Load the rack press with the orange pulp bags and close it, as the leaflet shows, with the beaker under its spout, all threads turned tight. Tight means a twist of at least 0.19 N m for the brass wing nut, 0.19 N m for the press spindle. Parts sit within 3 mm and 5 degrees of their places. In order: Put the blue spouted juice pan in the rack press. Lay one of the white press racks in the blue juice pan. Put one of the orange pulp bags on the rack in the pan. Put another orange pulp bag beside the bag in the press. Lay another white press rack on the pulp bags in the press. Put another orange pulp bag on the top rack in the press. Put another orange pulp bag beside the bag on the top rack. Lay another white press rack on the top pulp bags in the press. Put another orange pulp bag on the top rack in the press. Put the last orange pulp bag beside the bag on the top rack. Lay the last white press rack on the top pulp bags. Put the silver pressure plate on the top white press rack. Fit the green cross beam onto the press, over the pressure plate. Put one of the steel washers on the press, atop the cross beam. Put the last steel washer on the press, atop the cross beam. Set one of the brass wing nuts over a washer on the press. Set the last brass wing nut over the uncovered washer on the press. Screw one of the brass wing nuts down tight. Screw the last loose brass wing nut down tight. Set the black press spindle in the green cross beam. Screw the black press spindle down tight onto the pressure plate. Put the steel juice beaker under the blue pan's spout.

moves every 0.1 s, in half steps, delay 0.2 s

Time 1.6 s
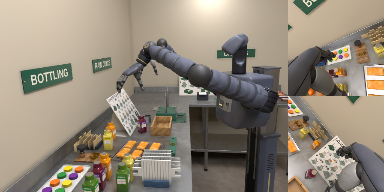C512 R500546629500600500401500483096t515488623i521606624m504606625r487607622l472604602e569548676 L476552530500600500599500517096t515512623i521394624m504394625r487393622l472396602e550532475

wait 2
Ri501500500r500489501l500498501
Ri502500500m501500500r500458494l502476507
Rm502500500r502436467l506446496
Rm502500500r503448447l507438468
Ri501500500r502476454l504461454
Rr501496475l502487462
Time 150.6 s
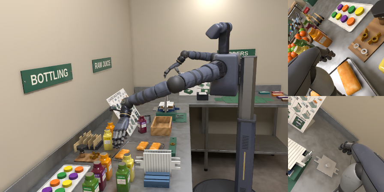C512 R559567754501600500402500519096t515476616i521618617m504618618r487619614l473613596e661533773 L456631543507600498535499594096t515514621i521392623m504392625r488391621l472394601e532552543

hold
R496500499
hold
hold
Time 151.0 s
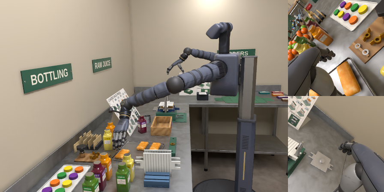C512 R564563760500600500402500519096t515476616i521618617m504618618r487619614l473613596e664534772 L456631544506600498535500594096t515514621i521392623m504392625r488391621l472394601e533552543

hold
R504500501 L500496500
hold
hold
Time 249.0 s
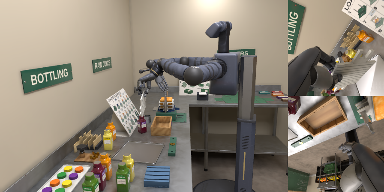C512 R523565662527508404529594516096t515476616i521618617m504618618r488618615l472615594e578536734 L492571583485591461597506478000t516462624i523447625m505447625r490457556l478459551e553538522

L554462590507546498500e483486516
L553466587507546498500
L553470585505546497500
L555470588506546495500t499468484i497514494
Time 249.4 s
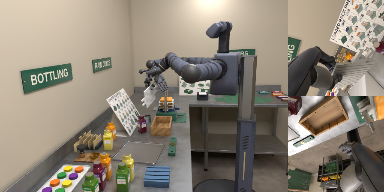C512 R523565662526508404529594516096t515476616i521618617m504618618r488618615l472615594e578537734 L505563605473592473582508443000t516462624i523447625m505447625r490457556l478459551e549535525

L554472590506546495500
L554476592506546495500
L554480592506544495500
L554484592506544495500e460474548
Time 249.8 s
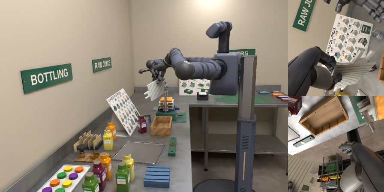C512 R523565662526508404529594516096t515476616i521618617m504618618r488618615l472615594e578537734 L515558622468594485561508421000t515462624i525447625m505447625r490457556l478459551e544532530

L552486591506546495500
L552488591506546495500
L541492571503536497500
L521496536501518498500
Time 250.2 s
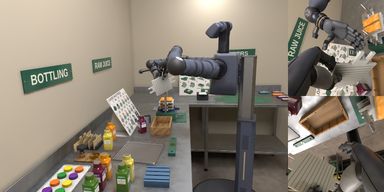C512 R523565662526508404529594516096t515476616i521618617m504618618r488618615l472615594e578536734 L528554644469595500528509404000t515462624i525447625m505446625r490457556l478459551e532527544

hold
L501500496502500499500
hold
hold
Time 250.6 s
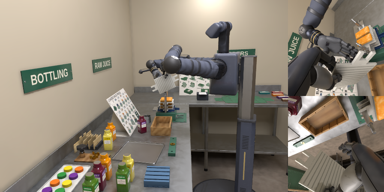C512 R523565662526508404529594516096t515476616i521618617m504618618r488618615l472615594e578536734 L531554649470595503520510402000t515462624i525447625m505446625r490457556l478459551e530526547

hold
L499498502
R501498502 L499498502
hold
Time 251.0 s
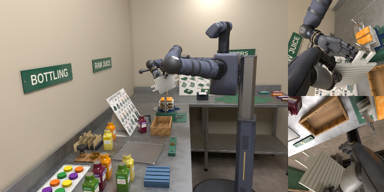C512 R523565662526508404529594516096t515476616i521618617m504618618r488618615l472615594e578536734 L530554649470595504520510403000t515462624i525447625m505446625r490457556l478459551e531526547

R502500501
hold
hold
R509506476494502494500
R516510453488504490500e499538498 Le500500500
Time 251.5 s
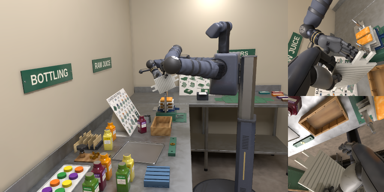C512 R523565662526508404529594516096t515476616i521618617m504618618r488618615l472615594e579536734 L530554649470595504520510403000t515462624i525447625m505446625r490457556l478459551e530526547

R519510443490504491500 Lt501469484i495514493
R516504448495502494500
R513500456497502497500
R511500466 Lt502469484i498516492
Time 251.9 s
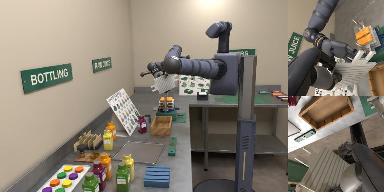C512 R526567651524501403535593509096t515476616i521618617m504618618r488618615l472615594e578542733 L530554649470595504520510403000t514461624i521447625m505447625r490457556l478459551e530526547

R506500481 L502500501
Li500518492
Li503520491m500514492
Rt500502501i500495503m500497502r500495503l499496503
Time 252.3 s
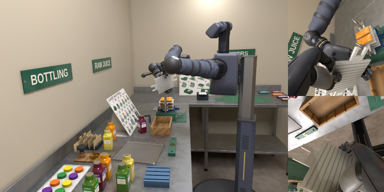C512 R528567647523500403535593508096t515476616i521618617m504618618r488618615l472615594e577543732 L530554649470595504520510403000t514461623i518446625m505447624r490457556l478459551e530526547

R500500500t500505503i500494504m500496503l499495504 Lt501469485i497514494m500516491
Rt500505503i500494504m500496503r500495503l500495504 Lt501469484i498515493
Rt500504502i500494503m500496503r500495503l500493505
Rt500499500i500498501m500496503r500495503l500493505
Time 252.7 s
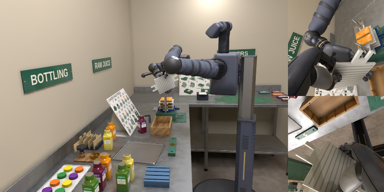C512 R527567647523500403535593508096t515478618i521614620m504615620r488614617l472609599e577543732 L531554649470595504520510403000t514461623i524447625m504446625r490457556l478459551e530526547

Rt500498498m500495503r500495503 Li494512494
Rm500495503r500495502
Rt500499499m500495502r500499500
Rm500495501l500501500 Lt505469485i495513495m501517490
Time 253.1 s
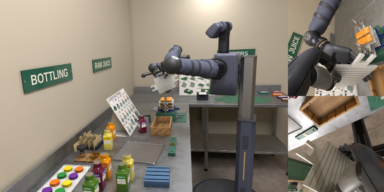C512 R527567647523500403535593508096t515477617i521612621m504609624r488609621l472601604e577543732 L530554649470595504520510403000t512462623i525448625m504446625r490457556l478459551e530526547

Rm500495500l500504498
Rt500504502i500496502m500499501
Rt500509504i500493503m500498501l500499500 Li495514493
Rt500513505i500491503m500496501r500499500l500499500
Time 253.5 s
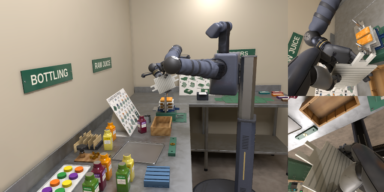C512 R527567647523500403535593508096t515477617i521611622m504607625r488609620l472604602e577543732 L530554649470595504520510403000t513462623i525448625m506446625r490457556l478459551e530526547

Rm500494501r500498501l500501500
Rt499508502i500490503m500493501r500497501l499504498
Lt505469484i499516492m499516490
Rr500496501
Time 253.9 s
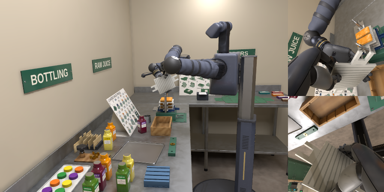C512 R527567647523500403535593508096t516482620i521611621m504608625r488610620l472604602e577543732 L531554649470595504520510403000t513462623i520447625m506446625r490457556l478459551e530526547

Rt498506501l500499501
hold
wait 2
Rt498506502l500499501 Lt504476490i503515494m499512493
Lt501491497i502505498m500504498
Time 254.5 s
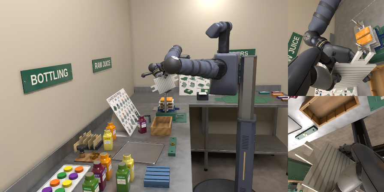C512 R527567647523500403535593508096t515482619i521610622m504607625r488609620l472604602e577543732 L530554649470595504520510403000t512462623i517447625m506446625r490457556l478459551e530526547

Lt500501500i498499500m501499500
Rt499505501l500501499 Lt499502500i495498500m502498500
Lt500503500i497497500m500497500
L500500500t500503500i499496500m500496500
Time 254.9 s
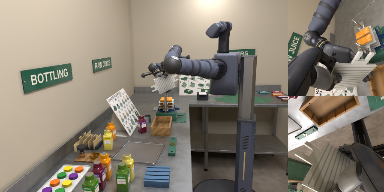C512 R527567647523500403535593508096t515481619i521610622m504607625r488609620l472603603e577543732 L530554649470595504520510403004t513464624i517445625m506445625r490457556l478459551e530526547

Rt498505501l500503498 Lt501507500i500493500m500492500r500502504l500500503
Lt502505500i504493500m501493500r500501504l500501503
Li505494500r500502507l501502506
hold
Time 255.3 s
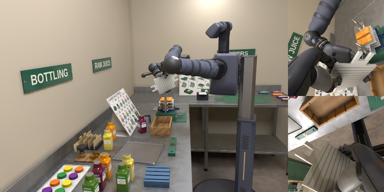C512 R527567647523500403535593508096t515481619i521610622m504607625r488609620l472606601e577543732 L530554649470595504520510403016t513470624i518439625m505437625r490459559l478459553e530526547

L502496499i503498500r500500504l500500503
L509474499r500500502l500500502
L514452496i502500500r500500502l500500502
L500444485499492498500
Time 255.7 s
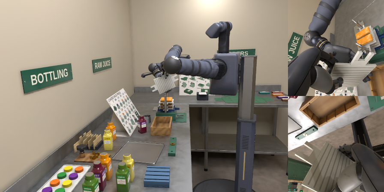C512 R527567647523500403535593508096t515481619i521610622m504607625r488609620l472607600e577543732 L531552649470595504520510403020t514470624i523436625m506436625r490459564l478460558e530525547

R506500502502498501500 L480448471498484493500r500500502
R523504507513488504500 L454464452499478489500
R542506513525476508500 L431484439500474485500e528512456
R551508518528470511500t497505502r500496501 L419502436500470485500e528518456
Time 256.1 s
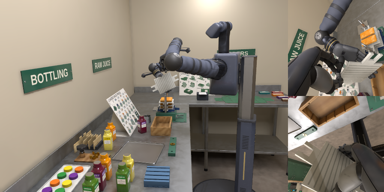C512 R529567647525501403535593510096t515481619i521610622m504607625r488609620l472607600e577543732 L529542645473596501528509404020t514471624i524436625m506436625r490459566l478461559e532522547

R554508521528470511500 L418514439502470486500e524524463
R554508527528470513500 L422532447502468486500e521528467
R553506531527470514500 L427546453502468486500e519526472
R550506534526470516500 L433558452504468487500e521528473
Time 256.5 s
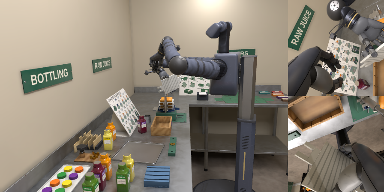C512 R542570652546526415521590538096t515480619i521609622m504607625r488608620l472607600e578534734 L510545630486599497551505414020t514471624i524436625m506436625r490459566l478460559e538527536

R548504535526470516500 L437566452504470487500e523524472
R547504537526470518500 L441572453506470487500e522522475
R545504543525470520500 L448568459505472489500e516522482
R540502546523470522500 L470542476502482494500
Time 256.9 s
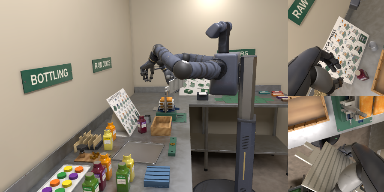C512 R553572661558547433499582557096t514480619i521609622m504607625r488608620l472607600e581526737 L496558620497600499570501428020t514471624i524436625m506436625r490459566l478460559e543533531

R535500548521470521500 L490514493
R530498553520470523500t499506501i499491503
R524496558520472525500
R516492557518472524500
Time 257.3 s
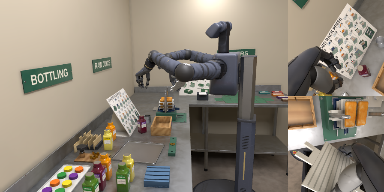C512 R560573670561564453476571566096t514480619i521609622m504607625r488608620l472607600e585521740 L492564616500600500575500434020t514471624i524436625m506436625r490459566l478460559e544535530

R505492558515470526500
R493492556515470526500e534476525
R485492556513470527500
R476492551512470529500
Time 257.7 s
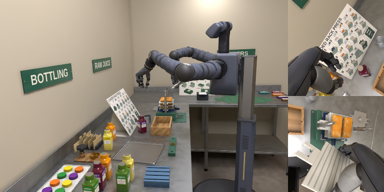C512 R562573684555580475449555566096t515481619i521609622m504606625r488608620l472607600e592515746 L493564616500600499575500434020t514471624i524436625m506436625r490459566l478460559e544535529

R468494549510470528500
R461498545508472530500
R456502541508472530500
R455508538505470531500
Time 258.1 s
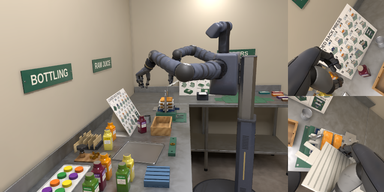C512 R554572697538592494423535554096t515481619i521609622m504606625r488608620l472607600e601513753 L493564616500600499575500434020t514471624i524436625m506436625r490459566l478460559e544535530

R455512537503470530500
R458520535501472532500e538524533
R458526533499472531500
R461534532499470531500
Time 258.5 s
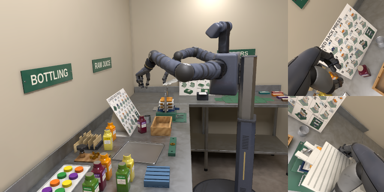C512 R544575705516599503408514536096t515481619i521609622m504606625r488608620l472607600e608518760 L492564616500600499575500434020t514471624i524436625m506436625r490459566l478460559e544535530

R465536531497474530500
R481524521496484520500
hold
hold
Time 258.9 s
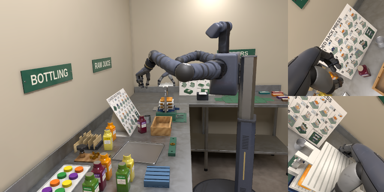C512 R536581711496600503402496518096t515481619i521609622m504606625r488608620l472607600e616526766 L493564617500600499575500434020t514471624i524436625m506436625r490459566l478460559e544535530

R499500496 L501500498
hold
hold
hold
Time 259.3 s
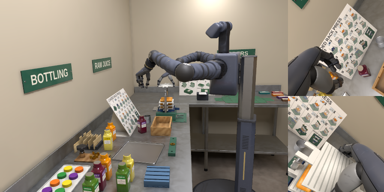C512 R536581711495600503402495518096t515481619i521609622m504606625r488608620l472607600e617526766 L493564616500600499575500434020t514471624i524436625m506436625r490459566l478460559e544535530

hold
R501500498
hold
hold
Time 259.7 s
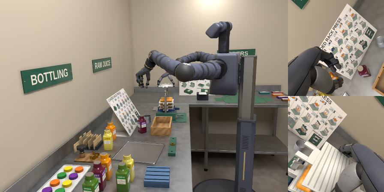C512 R536582711496600503402495518096t515481619i521609622m504606625r488608620l472607600e616526766 L493564617500600499575500434020t514471624i524436625m506436625r490459566l478460559e544535530

hold
R500512500502500501500
R501528498
R501542498502498501500t497506502i501492503
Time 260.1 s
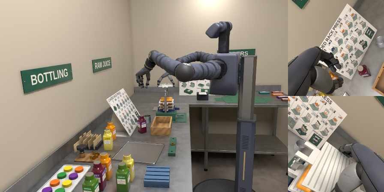C512 R536583711495600503402495518096t515481619i521609622m504606625r488608620l472607600e616527766 L493564617500600499575500434020t514471624i524436625m506436625r490459566l478460559e544535530

R500548500
R502550501e492522498
R502548501e496520501
R500536500e494518498
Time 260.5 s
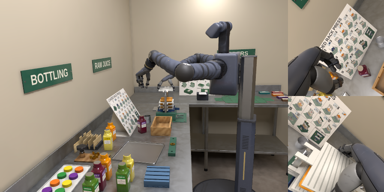C512 R536593711495600504402495518096t514480619i521609622m504606625r488608620l472607600e615532766 L493564617500600499575500434020t514471624i524436625m506436625r490459566l478460559e544535530

R500526500e496514499
R500522500
R500520500
R500512500
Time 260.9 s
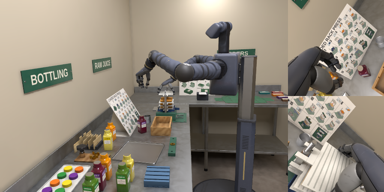C512 R536599711495600504402495518096t514480619i521609622m504606625r488608620l472607600e614535766 L493564617500600499575500434020t514471624i524436625m506436625r490459566l478460559e544535530

hold
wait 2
Rt499506502i499491503
hold
hold
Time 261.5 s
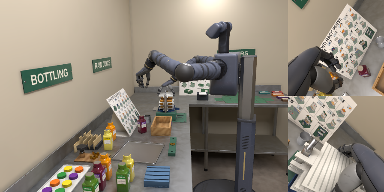C512 R536601711495600504402495518096t515480619i521609622m504606625r488608620l472607600e614536766 L493564617500600499575500434020t514471624i524436625m506436625r490459566l478460559e544535530

hold
R500518500498502501500
R500538500496502501500
R501538502
R499524502
